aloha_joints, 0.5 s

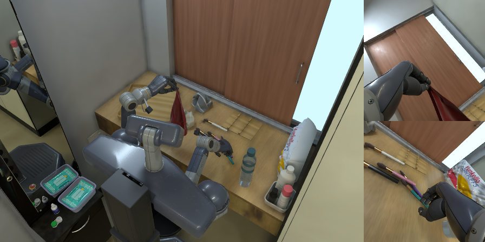R joints -70 41 51 86 -54 -73 28, 534 -2 865, 10 -3 -99, 95 -28 10, 13, tips 15 33 124, 21 61 125, 4 62 125, -12 62 122, -28 64 110. L joints 47 52 -10 127 61 -78 2, 468 246 1247, 78 -29 -55, -52 19 -83, 0, tips 14 -41 125, 25 -48 125, 4 -48 125, -12 -47 121, -28 -49 110. Torso joints 551. Base. Camera -453 -498 2235, 55 43 -72, 60 -80 -1
[0.828, 0.907, -0.182, 2.210, 1.058, -1.367, 0.042, 0.00, 0.014, -0.041, 0.125, 0.025, -0.048, 0.125, 0.004, -0.048, 0.125, -0.012, -0.047, 0.121, -0.028, -0.049, 0.110, -1.216, 0.716, 0.898, 1.509, -0.942, -1.280, 0.496, 0.14, 0.015, 0.033, 0.124, 0.021, 0.061, 0.125, 0.004, 0.062, 0.125, -0.012, 0.062, 0.122, -0.028, 0.064, 0.110, 0.551, 0.000, 0.000, 0.000]

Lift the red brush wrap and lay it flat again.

[0.827, 0.907, -0.182, 2.211, 1.058, -1.367, 0.043, 0.00, 0.018, -0.065, 0.115, 0.019, -0.036, 0.120, 0.005, -0.043, 0.122, -0.012, -0.048, 0.122, -0.028, -0.049, 0.110, -1.198, 0.733, 0.869, 1.334, -1.081, -1.226, 0.759, 0.14, 0.015, 0.032, 0.124, 0.021, 0.061, 0.125, 0.004, 0.061, 0.125, -0.012, 0.062, 0.122, -0.028, 0.065, 0.110, 0.551, 0.000, 0.000, 0.000]
